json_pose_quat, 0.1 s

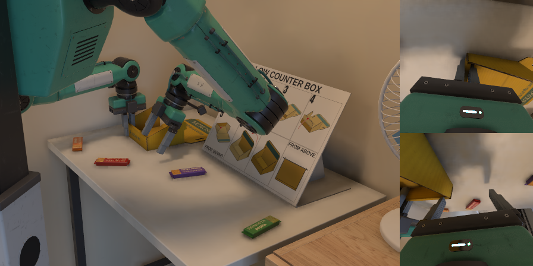R 496 -97 50, -22 43 -87, -73 -67 -15, 108. L 629 39 17, 1 -1 -100, 72 -70 2, 9. Base. Camera -785 -590 594, 90 25 -36, 27 -96 1
{"right": {"position": [0.496, -0.097, 0.050], "rotation": [0.162, -0.894, 0.372, 0.193], "gripper": 0.108}, "left": {"position": [0.629, 0.039, 0.017], "rotation": [0.006, 0.922, 0.388, 0.005], "gripper": 0.009}, "base": [0.000, 0.000, 0.000]}

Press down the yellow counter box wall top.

{"right": {"position": [0.502, -0.102, 0.061], "rotation": [0.138, -0.893, 0.378, 0.204]}, "left": {"position": [0.628, 0.038, 0.007], "rotation": [0.004, 0.922, 0.388, 0.000], "gripper": 0.006}, "base": [0.000, 0.000, 0.001]}
